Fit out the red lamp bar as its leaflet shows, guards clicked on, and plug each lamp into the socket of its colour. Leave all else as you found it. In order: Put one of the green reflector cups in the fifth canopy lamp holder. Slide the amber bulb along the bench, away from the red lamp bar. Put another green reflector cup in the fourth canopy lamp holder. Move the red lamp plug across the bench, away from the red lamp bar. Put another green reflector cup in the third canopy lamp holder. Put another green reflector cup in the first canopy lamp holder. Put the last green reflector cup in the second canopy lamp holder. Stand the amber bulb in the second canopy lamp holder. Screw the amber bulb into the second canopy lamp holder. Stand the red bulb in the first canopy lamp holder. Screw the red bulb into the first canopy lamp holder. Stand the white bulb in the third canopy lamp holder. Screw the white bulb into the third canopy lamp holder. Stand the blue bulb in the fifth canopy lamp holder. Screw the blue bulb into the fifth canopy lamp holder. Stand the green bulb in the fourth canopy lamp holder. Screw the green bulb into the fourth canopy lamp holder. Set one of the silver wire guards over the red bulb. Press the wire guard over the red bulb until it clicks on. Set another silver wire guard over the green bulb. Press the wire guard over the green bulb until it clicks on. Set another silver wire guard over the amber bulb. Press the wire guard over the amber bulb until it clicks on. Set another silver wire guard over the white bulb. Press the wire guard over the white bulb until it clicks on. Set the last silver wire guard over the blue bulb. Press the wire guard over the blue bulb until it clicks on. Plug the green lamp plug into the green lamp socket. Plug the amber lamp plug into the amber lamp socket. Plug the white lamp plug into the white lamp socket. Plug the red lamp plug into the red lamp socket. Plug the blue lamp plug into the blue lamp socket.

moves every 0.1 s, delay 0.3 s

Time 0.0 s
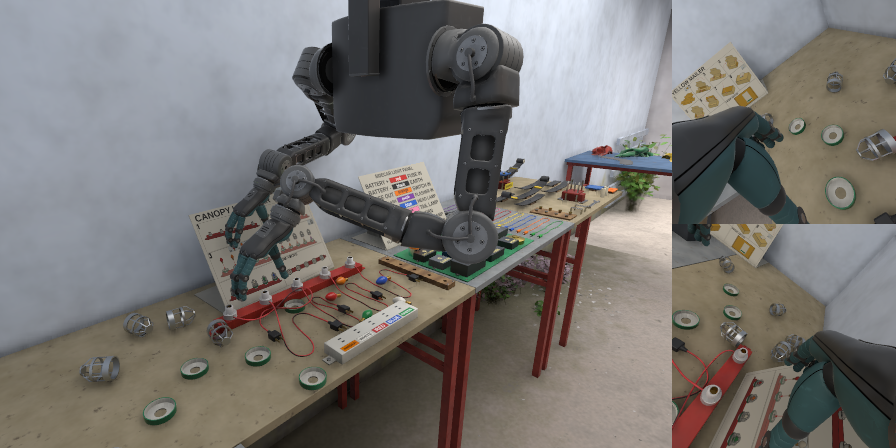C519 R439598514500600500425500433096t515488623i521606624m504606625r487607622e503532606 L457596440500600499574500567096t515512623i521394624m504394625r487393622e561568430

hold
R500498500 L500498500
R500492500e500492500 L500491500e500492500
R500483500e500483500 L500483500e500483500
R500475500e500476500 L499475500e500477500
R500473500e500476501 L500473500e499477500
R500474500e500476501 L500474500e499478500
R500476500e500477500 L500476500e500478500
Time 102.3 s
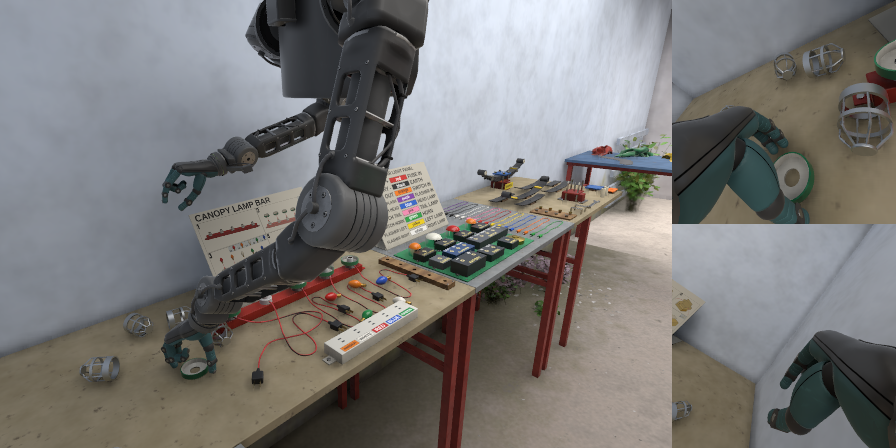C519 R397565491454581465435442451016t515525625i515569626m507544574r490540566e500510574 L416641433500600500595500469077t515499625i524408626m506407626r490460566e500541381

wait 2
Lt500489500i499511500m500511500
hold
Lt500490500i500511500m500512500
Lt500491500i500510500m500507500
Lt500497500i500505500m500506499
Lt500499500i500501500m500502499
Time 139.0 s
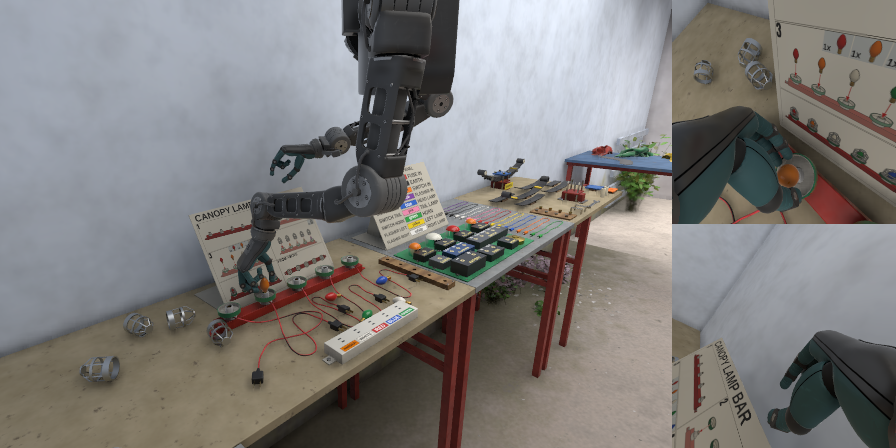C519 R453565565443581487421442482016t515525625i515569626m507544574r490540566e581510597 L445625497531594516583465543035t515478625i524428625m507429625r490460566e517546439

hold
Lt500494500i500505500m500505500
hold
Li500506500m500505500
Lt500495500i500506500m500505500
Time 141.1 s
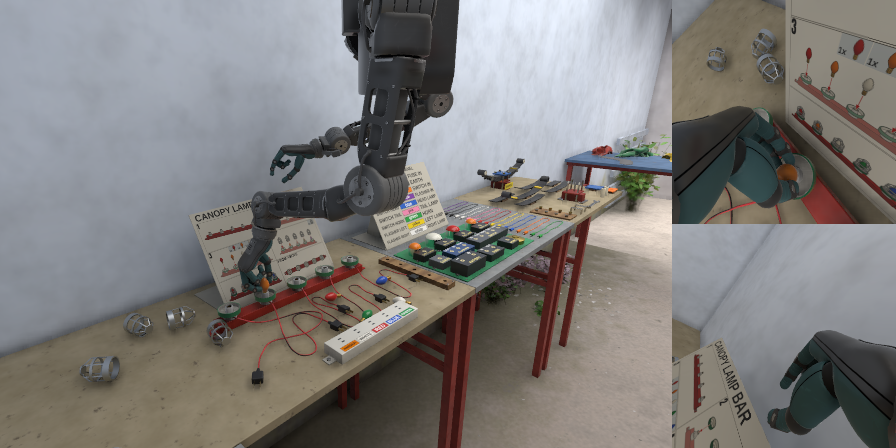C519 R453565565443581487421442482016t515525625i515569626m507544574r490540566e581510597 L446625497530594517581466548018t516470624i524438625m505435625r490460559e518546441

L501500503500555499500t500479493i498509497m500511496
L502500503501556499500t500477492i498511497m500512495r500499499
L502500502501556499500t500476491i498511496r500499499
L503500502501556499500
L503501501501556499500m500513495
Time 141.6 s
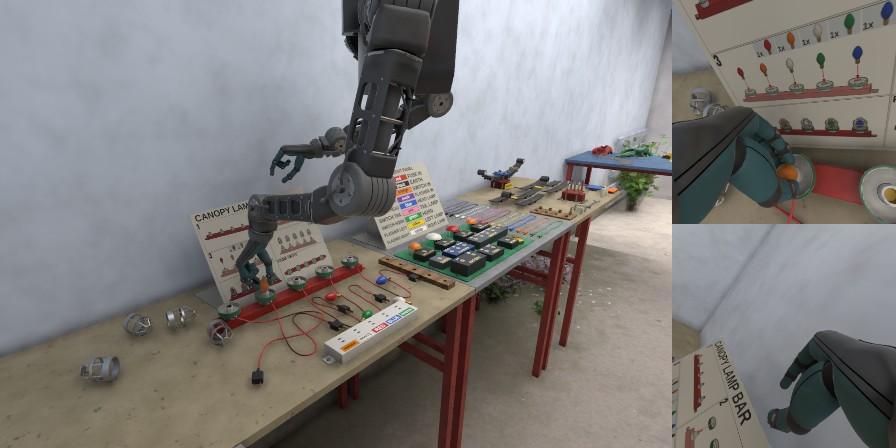C519 R453565565443581487421442482016t515525625i515569626m507544574r490540566e581510597 L446625497533594491591465477018t516470624i524438625m505436625r490458556e509544429

L503500501501556499500
L503500500501556499500
L503500500501556500500
L503500499501556500500
L503500499500556499500
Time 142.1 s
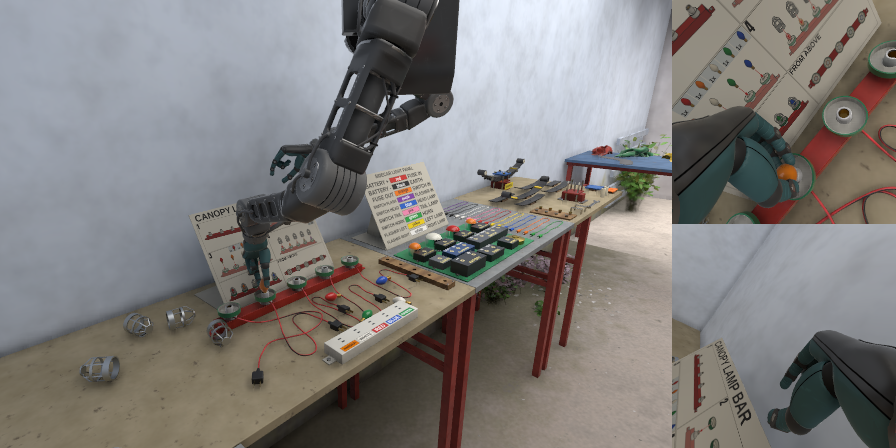C519 R453565565443581487421442482016t515525625i515569626m507544574r490540566e581510597 L446625498512594467532465412017t516469624i524439625m505436625r490457555e495538423

L503500499500556499500
L502500498500556499500
L502500498501556499500
L502500498500556499500
L502500498500556499500e484489514
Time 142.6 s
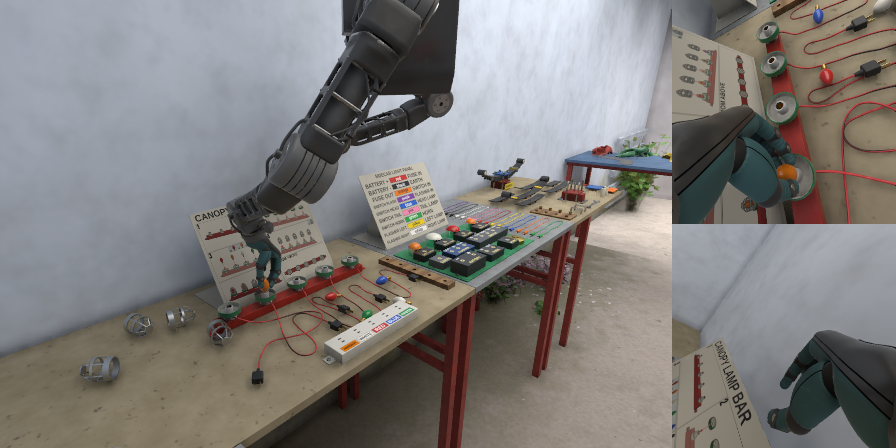C519 R453565565443581487421442482016t515525625i515569626m507544574r490540566e581510597 L446625497480594472446465423017t516469624i524439625m505436625r490457555e483533426

L501500498500556500500
L501500498501555499500
L501500498501553499500
L501500498500545499500
L502500499500533500500t498476491i498509497m501512494
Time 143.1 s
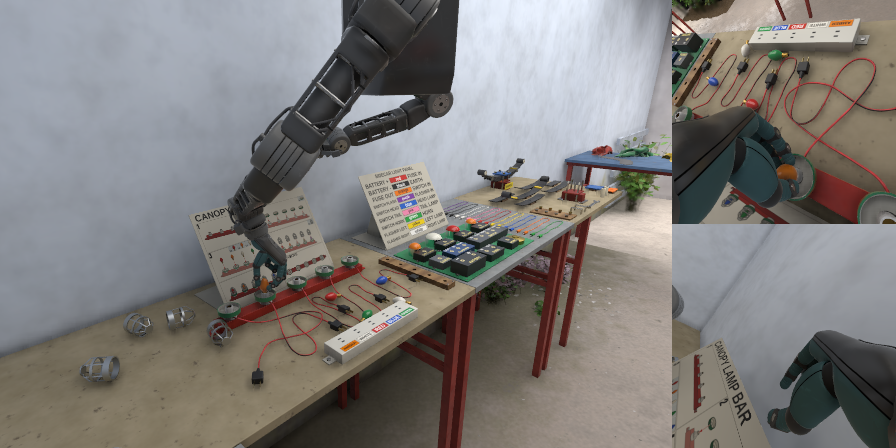C519 R452565565443581487421442482016t515525625i515569626m507544574r490540566e581510597 L446625497466594500406466501017t516469624i524439625m505436625r490457555e475528432

L502500499500520500500
hold
L502501500499503500500t494476490m500510495
hold
Lt493476491
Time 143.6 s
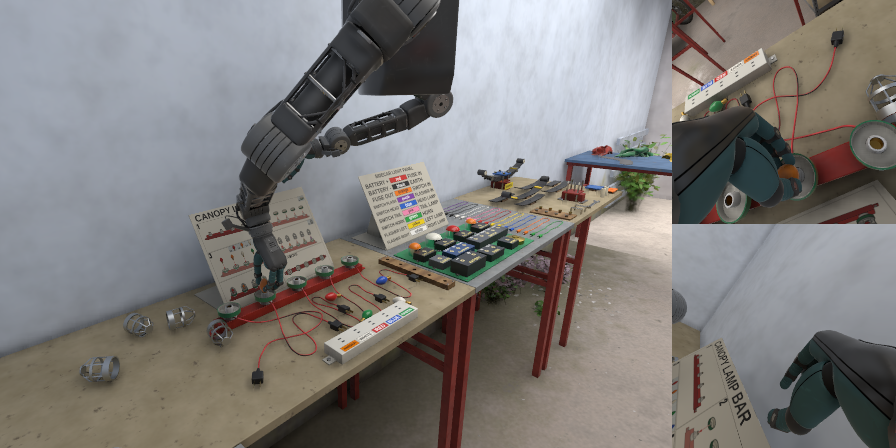C519 R452565565443581487421442482016t515525625i515569626m507544574r490540566e581510597 L446625497474594522427466559016t519470624i524439625m506438625r490457555e472525434

hold
L502500500500504500500
L502500499500508500500t492476491m500510496
L501500499500516500500
L501501499500522500500
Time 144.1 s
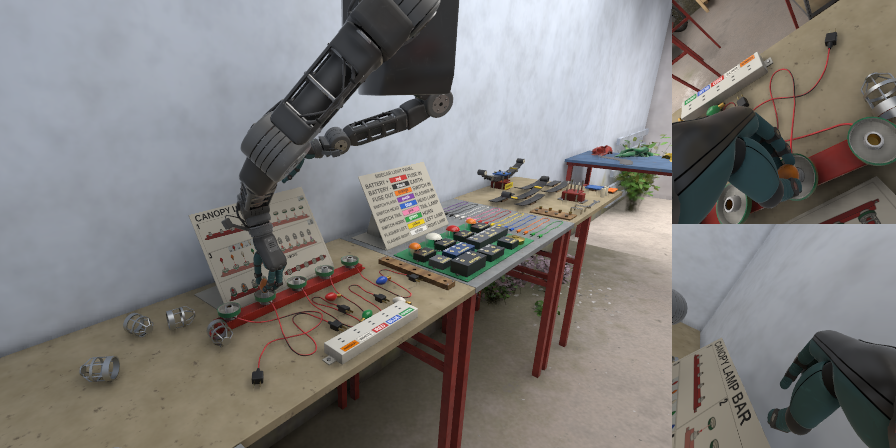C519 R452565565443581487421442482016t515525625i515569626m507544574r490540566e581510597 L446625497475594522428466561017t519470624i524439625m506438624r490457555e471524435

L501501499500525500500t491475490e493493501
L501501499500525500500
L501501499500520500500t490475490
L502501499500514500500
L502501499500508501500t488475490m500509496
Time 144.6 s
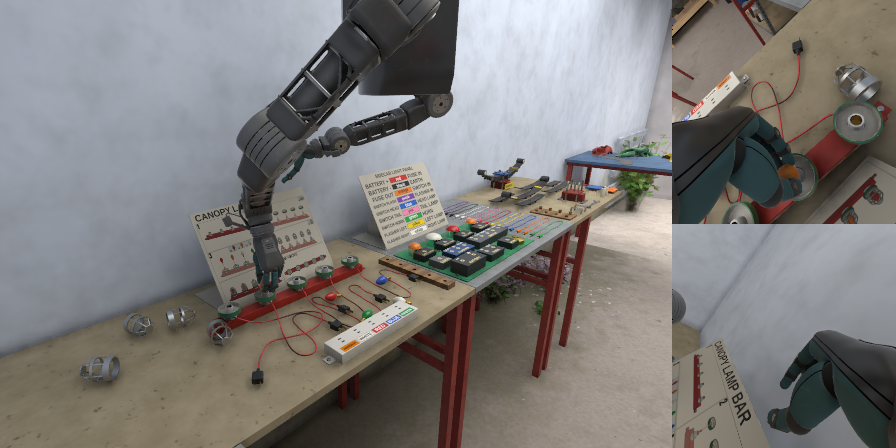C519 R452565565443581487421442482016t515525625i515569626m507544574r490540566e581510597 L446625497483594529451466580017t520470624i524439625m506438625r490457555e470523435

hold
Lt488475490i499506498
hold
hold
Lt494488496i499503499m500505498
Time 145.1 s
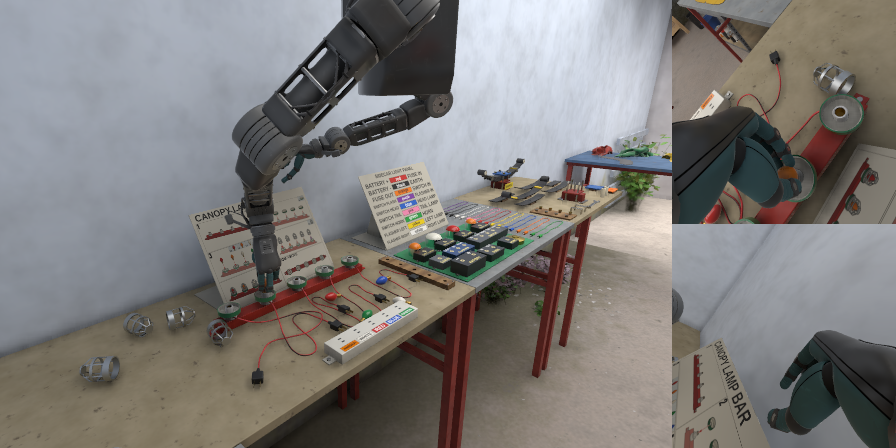C519 R452565565443581487421442482016t515525625i515569626m507544574r490540566e581510597 L445625496487594531465466588016t518470624i524441624m506438624r490457555e468521435

Lt501500500i500499500m500501500
Lt500502500i500498500m500498500
Lt499504500i500496500m500495500
Lt497509500i500488501m500488501r500501503
Lt495510500i500484501m500489501r500502506
Li500489501r500503507
Lt497503500r500502506
Lt499500500r500500505
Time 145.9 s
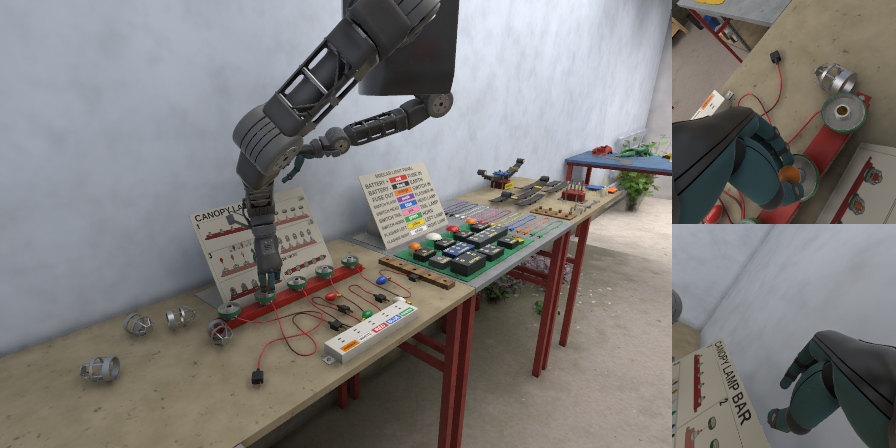C519 R453565565443581487421442482016t515525625i515569626m507544574r490540566e581510597 L446625496488594531466466588027t519476625i523436624m506433624r490457556e468521435

Lt500499500
L500499500t500499500r500500502
L500497500
L500493500
L499489500
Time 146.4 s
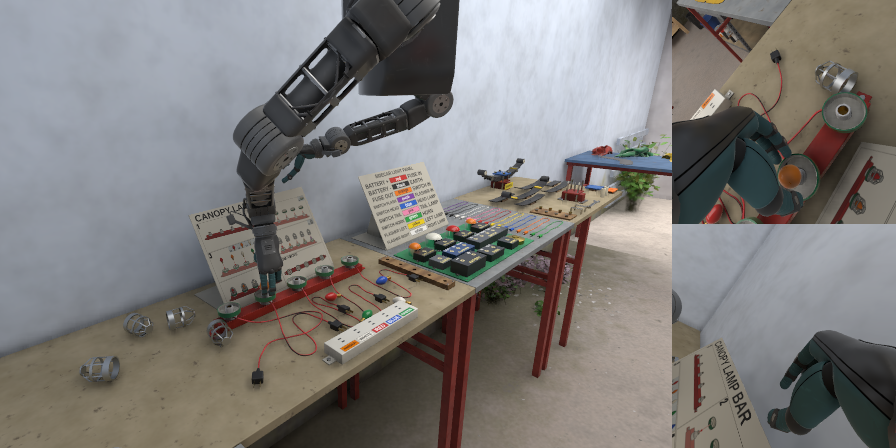C519 R453565565443581487421442482016t515525625i515569626m507544574r490540566e581510597 L446625496487594531466466588043t515483625i524425625m506425625r490460565e468521435

L500485500500498500500
L501482500500496500500
L505480501499492500500
L508481501497486501500
L511484502496480502500
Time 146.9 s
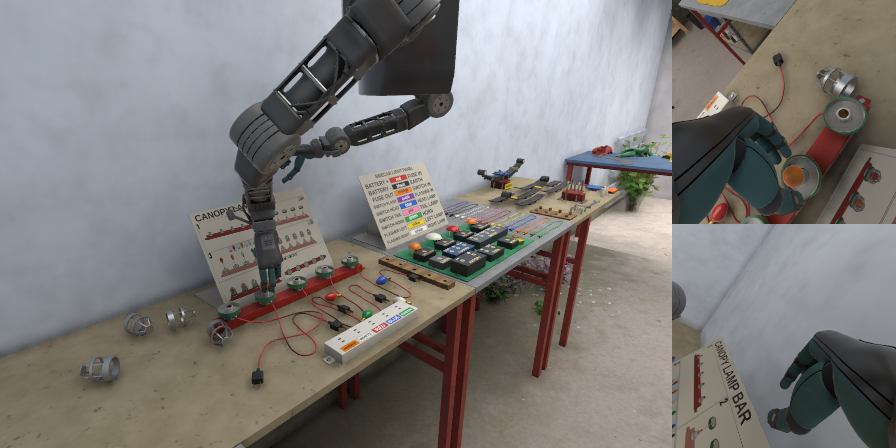C519 R453565565443581487421442482016t515525625i515569626m507544574r490540566e581510597 L446621496487594531465466587042t515482625i524425625m506425625r490460566e467520433

L514487503495474502500
L517490503494469501500
L519493504494467501500
L519495503494466501500
L519497503493466500500
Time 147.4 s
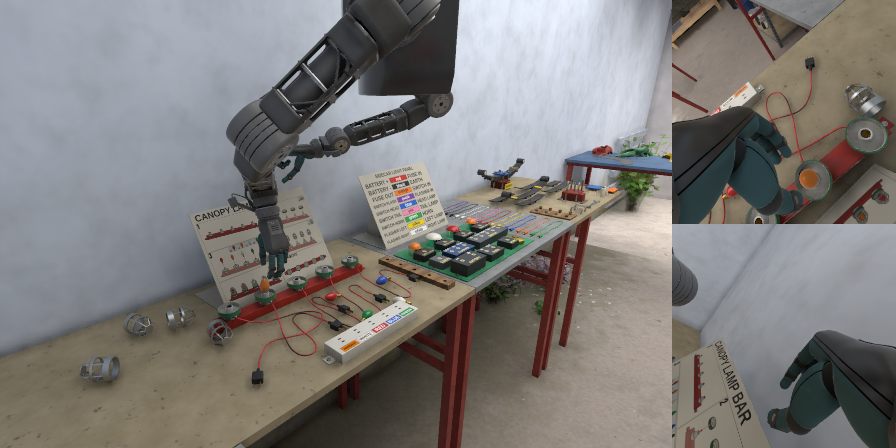C519 R453565565443581487421442482016t515525625i515569626m507544574r490540566e581510597 L450612497478595522443469576042t515482625i524425625m506425625r490460566e467519431

L518499503493465499500
L518500504494465498500
L519500503494465498500
L518500502494466497500e511508496
L518500502495466497500e511507493
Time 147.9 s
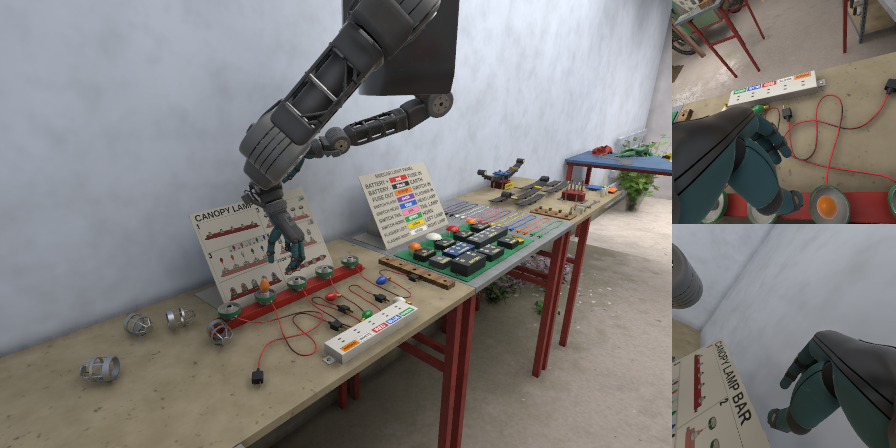C519 R453565565443581487421442482016t515525625i515569626m507544574r490540566e581510597 L459610498472596496409475534042t515482625i524425625m506425625r490460566e472525432

L517500502495465496500
L518500502496465495500
L517500502496465495500
L517500501497465495500
L517500501498465495500
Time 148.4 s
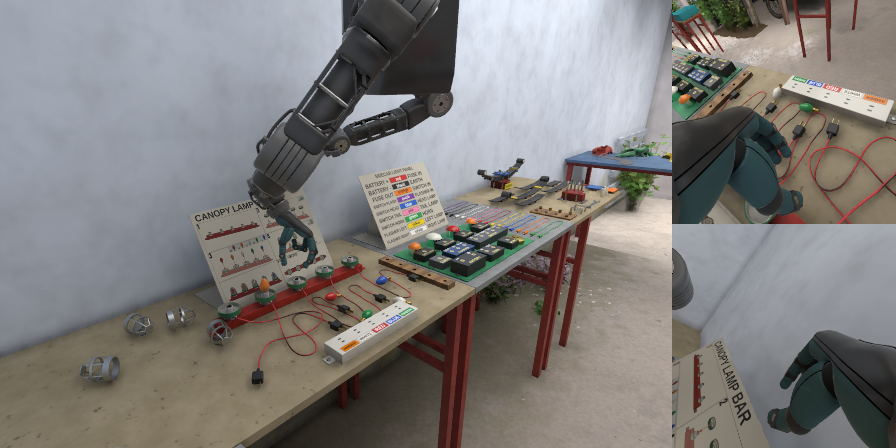C519 R453565565443581487421442482016t515525625i515569626m507544574r490540566e581510597 L469610498487596474404481478042t515482625i524425625m506425625r490460566e478529430

L517500501499465494500
L516502500499465494500
L515505500500465494500
L513509499500465494500
L511513499501465494500
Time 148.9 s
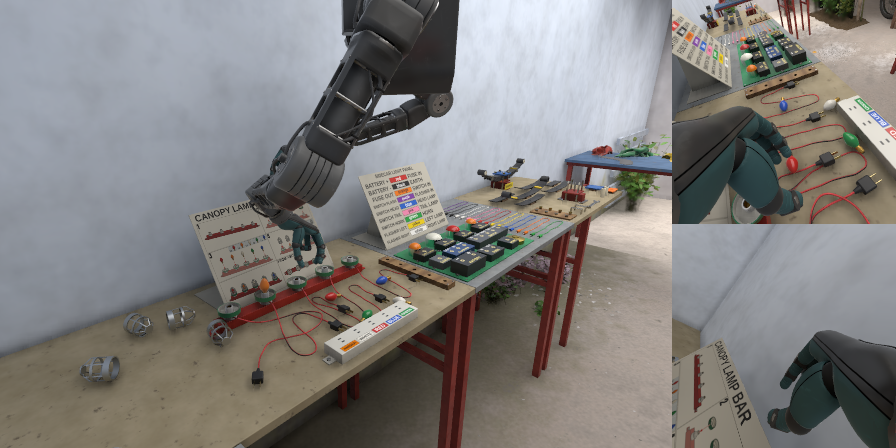C519 R453565565443581487421442482016t515525625i515569626m507544574r490540566e581510597 L479610499514594470433487427042t515482625i524425625m506425625r490460566e488534421

L509518498502465495500
L508521498503465495500
L508523497503464495500
L508523498504465496500
L508523498504466497500
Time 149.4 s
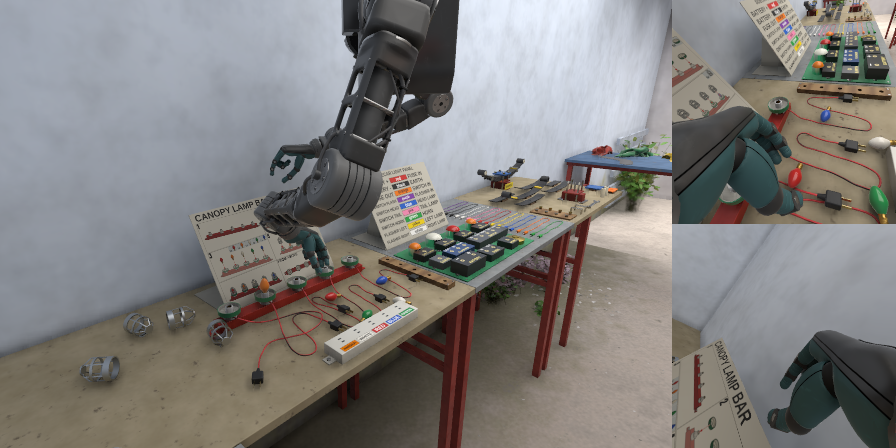C519 R453565565443581487421442482016t515525625i515569626m507544574r490540566e581510597 L486615499538592488486492401042t515482625i524425625m506425625r490460566e503538409

L507521498504469498500
L506517498503473498500
L505513498503480499500
L503509499502487499500
L502505500501492500500
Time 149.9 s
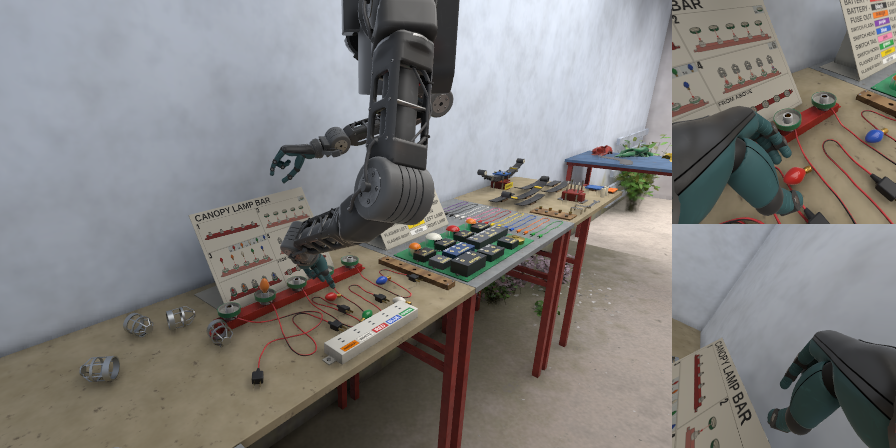C519 R453565565443581487421442482016t515525625i515569626m507544574r490540566e581510597 L489626499543589518544498410042t515482625i524425625m506425625r490460566e523539404

hold
L501501500
hold
hold
L500503505500501500500
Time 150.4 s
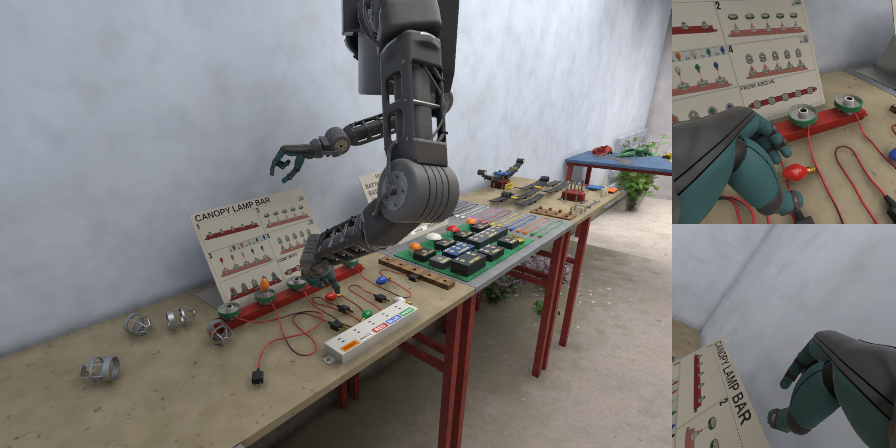C519 R453565565443581487421442482016t515525625i515569626m507544574r490540566e581510597 L491630499538587530563500422042t515482625i524425625m506425625r490460566e531539404

L499507510
L498513517500502501500
L498518519499503501500
L500521516
L501520510
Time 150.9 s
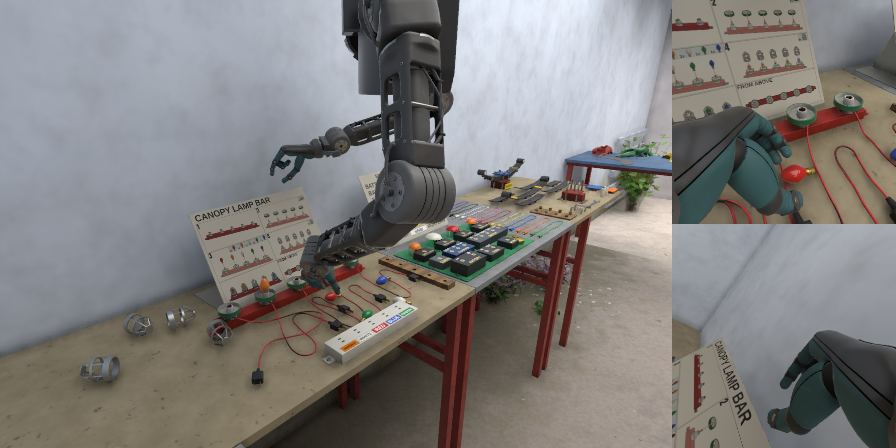C519 R453565565443581487421442482016t515525625i515569626m507544574r490540566e581510597 L491632501538587530562500422042t515482625i524425625m506425625r490460566e530540406

L503516504
L502510502
L500505501
hold
hold
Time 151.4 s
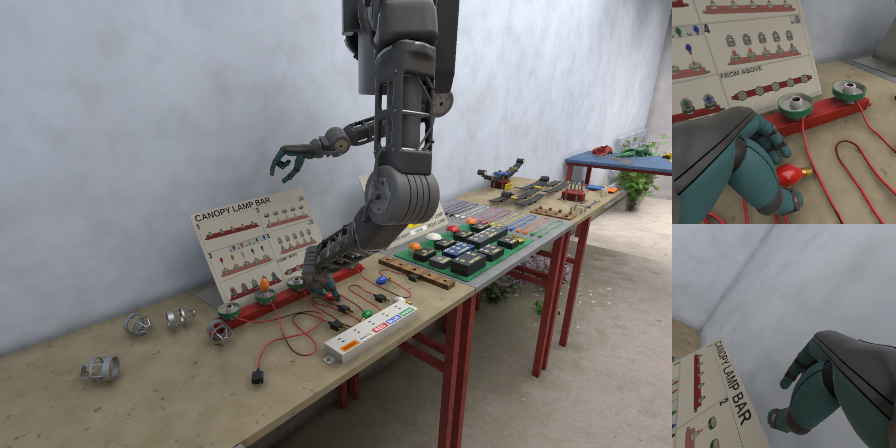C519 R453565565443581487421442482016t515525625i515569626m507544574r490540566e581510597 L491641507539588528560499420042t515482625i524425625m506425625r490460566e526543415

hold
Lt500488500i500512500m500512500
hold
L501501500500500500500t500488500i500512500m500512500
L501501500t500497499i500502499m499501499
Lt500492498i500503499m499502499r500500498
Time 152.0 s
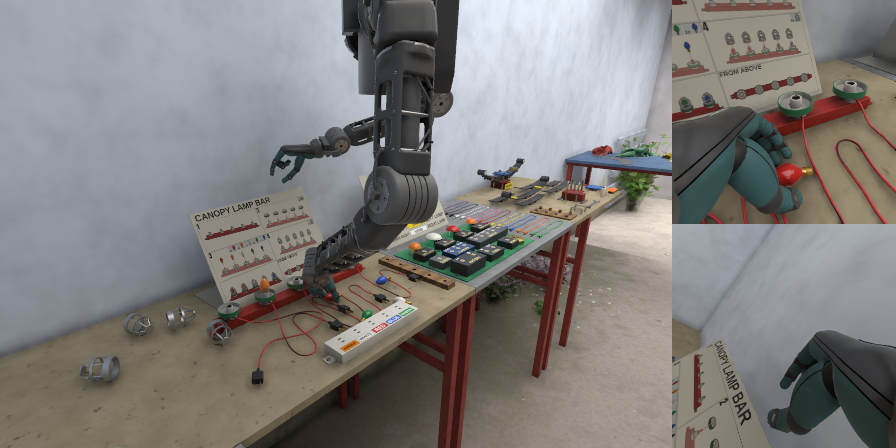C519 R453565565443581487421442482016t515525625i515569626m507544574r490540566e581510597 L491642507538588528560500420032t515477625i524430626m507430625r490460566e526544416

Lt501486496i499505498m499505498r500500497
Lt502484495i499508498m500507498
Lr500500497
Lt501485495i499509497m500509497r500500497
Lt501487497i499508498m499508498
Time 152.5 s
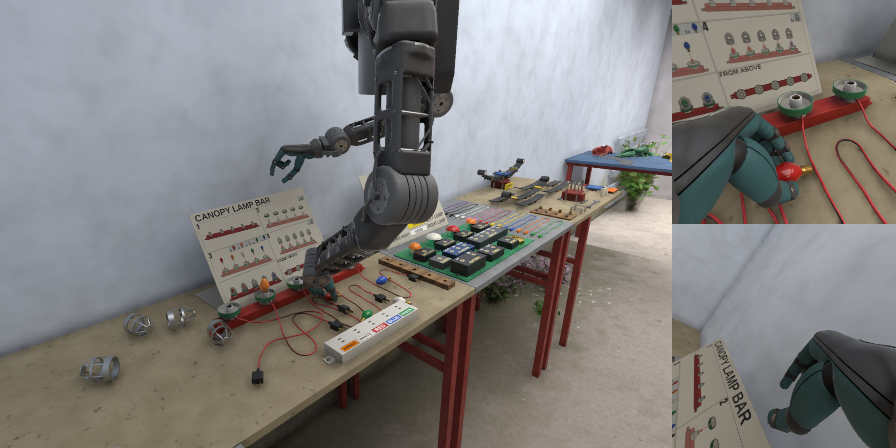C519 R453565565443581487421442482016t515525625i515569626m507544574r490540566e581510597 L491642507538588528560500420020t515470624i524436625m506435625r490460564e526544416

Lt500490497i499506498m499506498r500500497
Lt501489497
Lt501486496i498507498m500506498r500499497
L500500499t501484495m500507497
Li499508498
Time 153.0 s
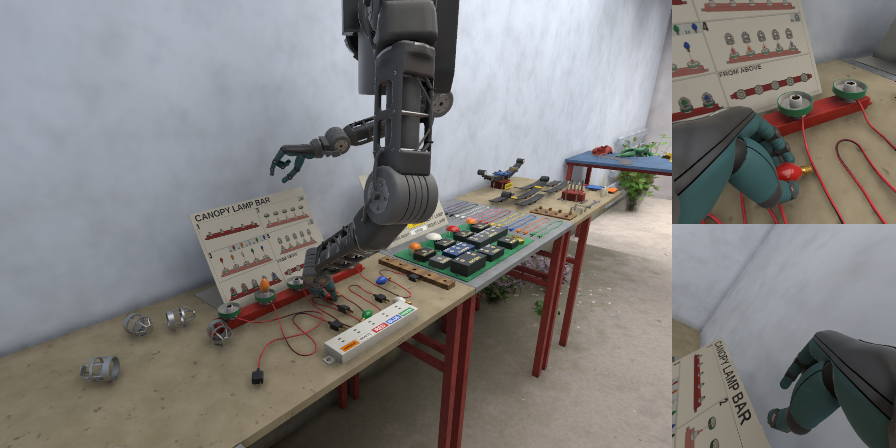C519 R453565565443581487421442482016t515525625i515569626m507544574r490540566e581510597 L491642507538588529560500420019t515471624i524437625m506436625r490460559e526544416

Lt501488497i499506499m500505499r500499499
L500497500t501489497
L500494501r500499499
L500489500m500505498r500499499
L499484500500500501500
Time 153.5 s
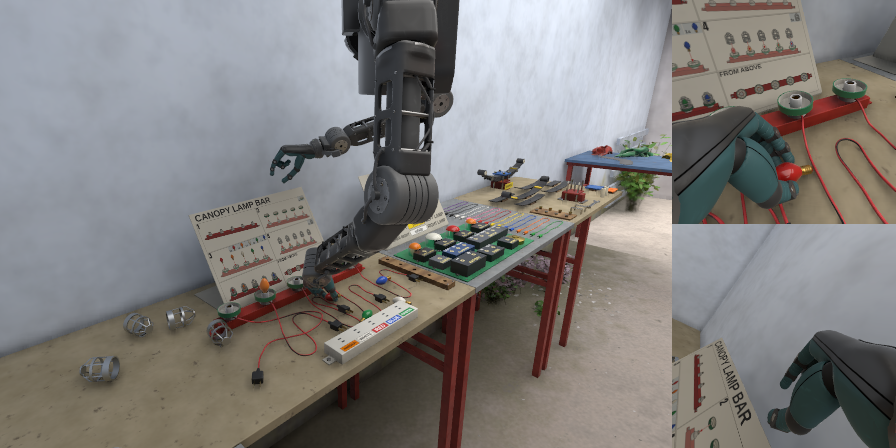C519 R453565565443581487421442482016t515525625i515569626m507544574r490540566e581510597 L491642507538588528560500420019t515470624i524437625m506436625r490459557e526544416

L498475499498500503500
L495468499495500506500
L490460498492500511500
L485456496488500515500
L477457492485500519500t501488497r500499500
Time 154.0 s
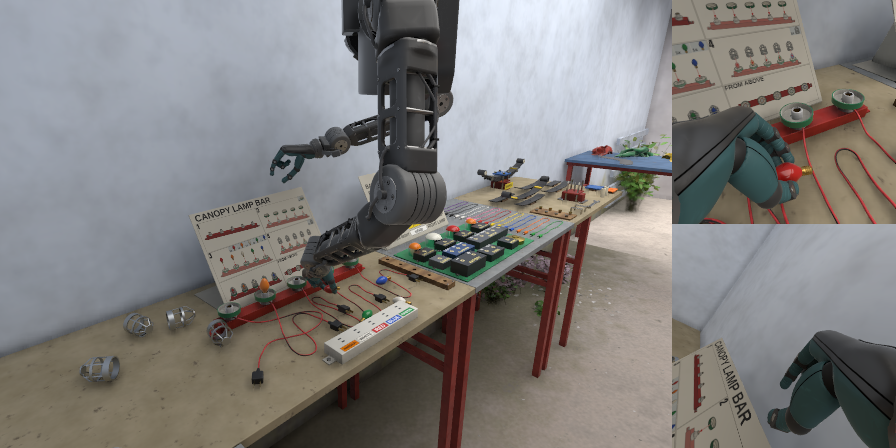C519 R453565565443581487421442482016t515525625i515569626m507544574r490540566e581510597 L490634507536589527560500420019t515470624i523437626m506436625r490457556e528542412

L469462489482499522500t501486496i499507497m500506497
L460472485481499524500t501485495i499508497m500507497
L455482484481499524500t501484495
L450493481480499524500
L447499481480499524500
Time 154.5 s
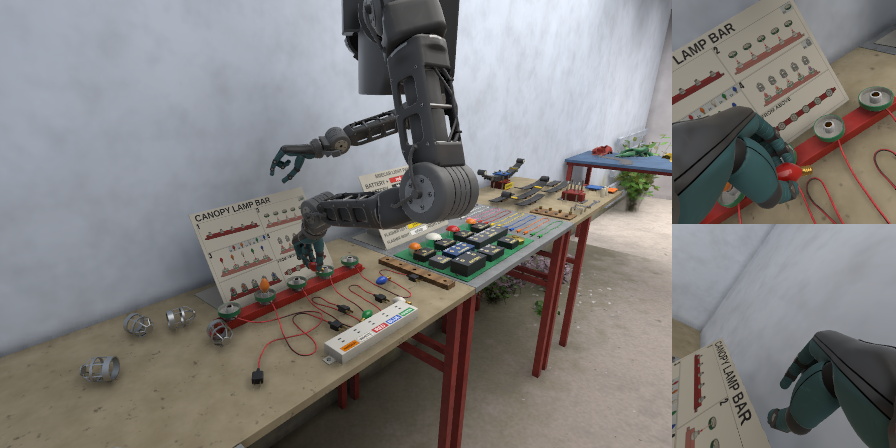C519 R453565565443581487421442482016t515525625i515569626m507544574r490540566e581510597 L479614502508600504561498421019t515471624i523437625m507436625r490457556e540541410

L446502479480499524500
L445503479481499523500
L447507479482499522500
L449510481484499520500
L455512483487499516500e481505517
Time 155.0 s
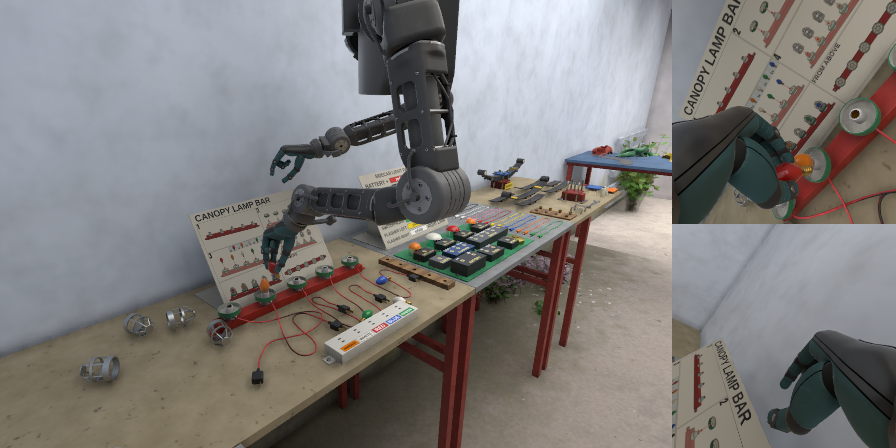C519 R453565565443581487421442482016t515525625i515569626m507544574r490540566e581510597 L452611490469590470564497423019t515470624i524437625m507436625r490456556e540543419

L463513486490499512500e480504514
L474511490493499508500t501486496i499506498m499506498
L484509494496500505500t501489497i499505499m499505499
L493505497
hold
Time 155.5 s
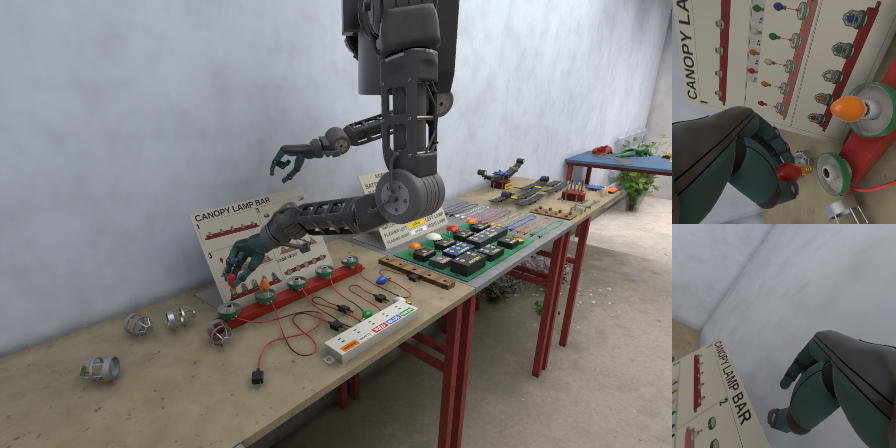C519 R453565565443581487421442482016t515525625i515569626m507544574r490540566e581510597 L429615480448569450567496426019t515470624i524437625m507436625r490456556e532546428

hold
hold
hold
L501503499500501500500
L502507499
L502512498501502500500
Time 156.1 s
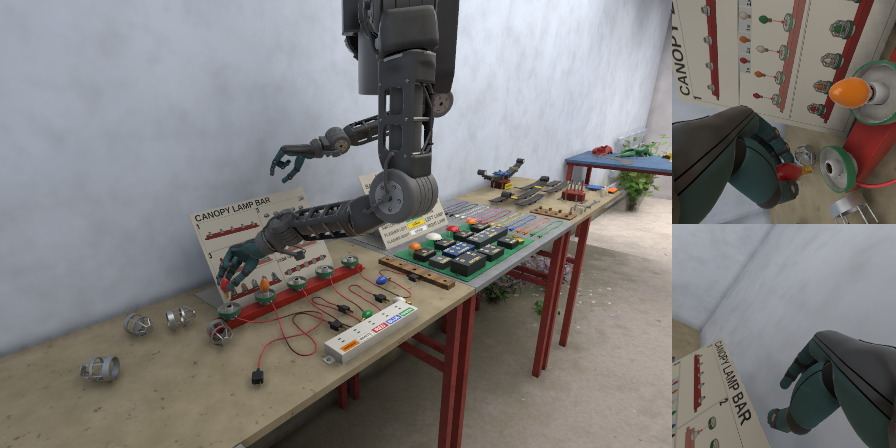C519 R453565565443581487421442482016t515525625i515569626m507544574r490540566e581510597 L426617479446567449567497425019t515470624i523437625m506436625r490456556e530546429

L502515498501503500500
L501516497
L501514499
L500510501
L500506500
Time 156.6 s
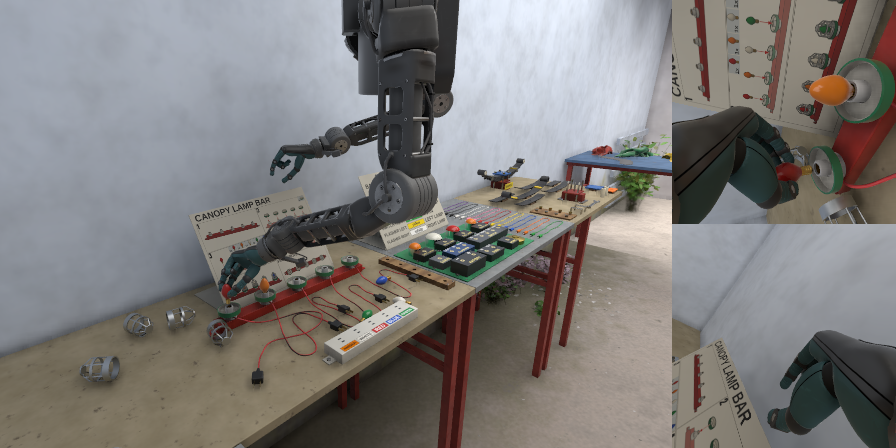C519 R453565565443581487421442482016t515525625i515569626m507544574r490540566e581510597 L427622478444567451564497423019t515470624i523437625m506436625r490456556e529546429

hold
Li499507498m500506497
Li499506498
hold
Lm500505498
Lt500495499i500503499m500503499
Lt500501500i500500501m500501500
Lt500502500i500498500m500498500
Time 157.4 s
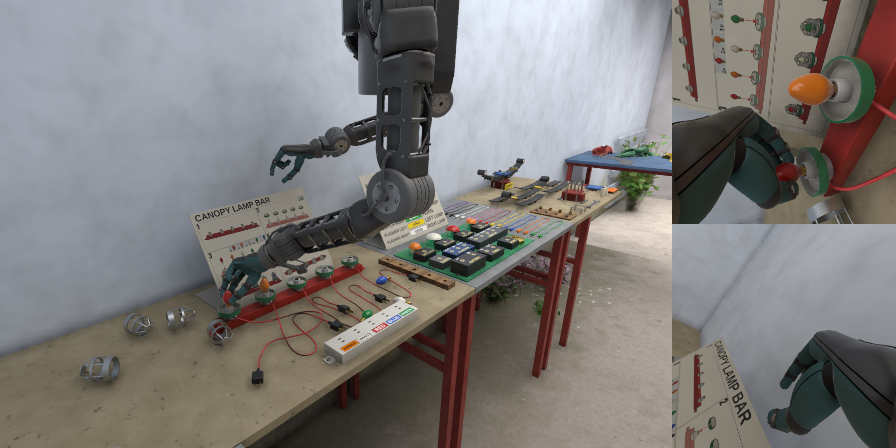C519 R453565565443581487421442482016t515525625i515569626m507544574r490540566e581510597 L427625479444567451564497423020t515471624i524436625m506436625r490456556e528547430

Lt500504500i500496500m500496500
Lt500508500i500491499m500491500r500501502
Li500491500m500492500r500501505
Lt500505500i500494500m500495500r500501505
Li500498500r500501505
L499500500501498498500r500501505
L499500501502495496500r500501504
L496499501505489491500r500501503
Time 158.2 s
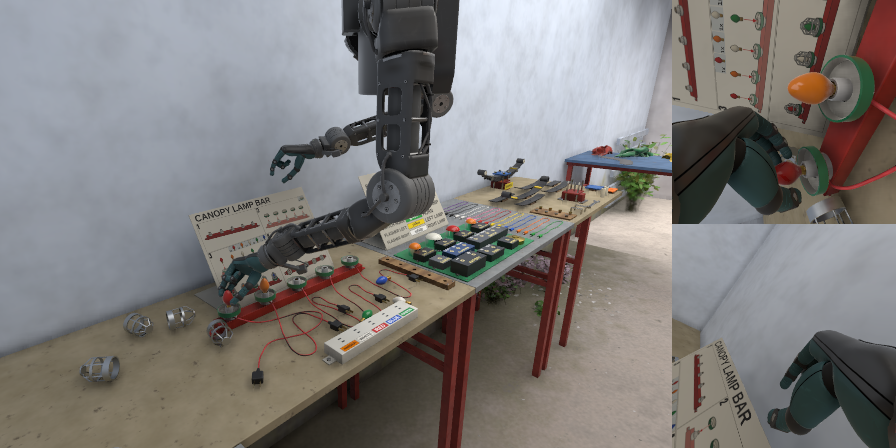C519 R453565565443581487421442482016t515525625i515569626m507544574r490540566e581510597 L427625478444567451564497423038t515479624i524426625m506427625r490458560e528547430

L495498500507482485500r500501502
L494498499511477480500e479500510
L494499500515473476500e468498504
L493499497517471475500e462496498
L493499498520471475500e464495496
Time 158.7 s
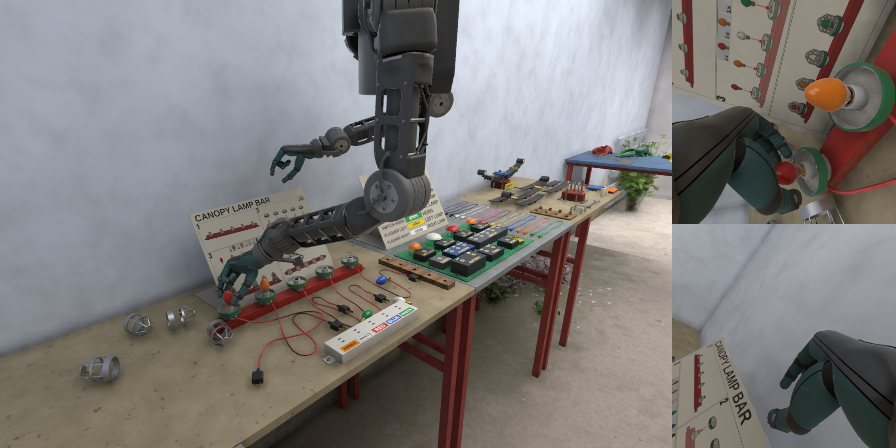C519 R453565565443581487421442482016t515525625i515569626m507544574r490540566e581510597 L426625478460576449574494433039t515480624i524426625m506426625r490459565e526547434

L495499497520473477500e469494492
L496500495520476481500e474493489
L497500496516482486500e483495491
L499501497512488490500e492497495
L500501500507493494500
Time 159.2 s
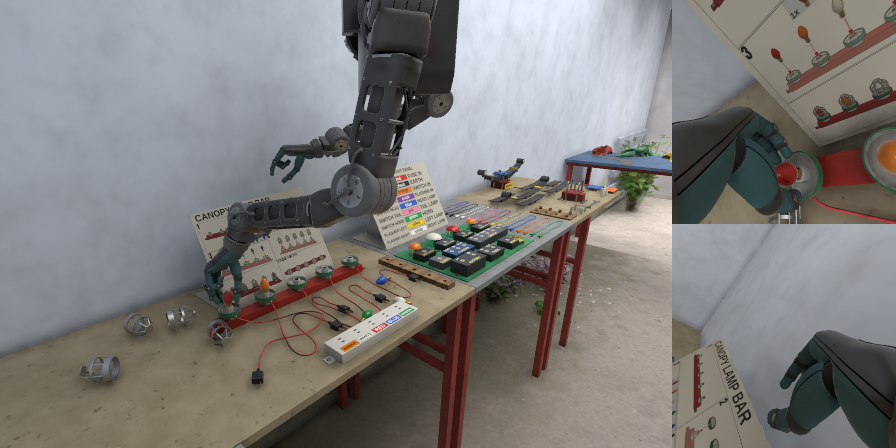C519 R453565565443581487421442482016t515525625i515569626m507544574r490540566e581510597 L426626478515594470591475468039t515480624i524426625m506426625r490460566e510545434

hold
L499500500501499500500
hold
hold
L501499501500501500500t500495500i500504500m500504500
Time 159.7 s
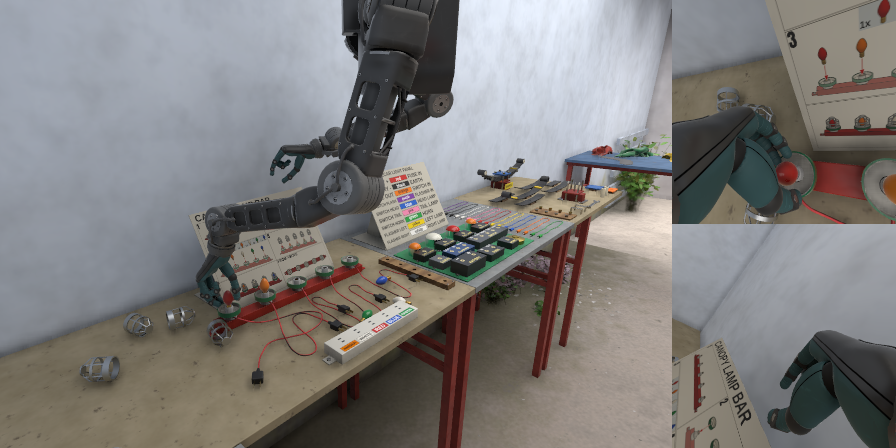C519 R453565565443581487421442482016t515525625i515569626m507544574r490540566e581510597 L426626478534594492592465481039t515480624i524426625m506426625r490460566e505544431

hold
Li500504500m500504500
Lt500496500i500504500m500504500
Lt500497500i500504500m500504500
Lt500496500i500504500m500504500
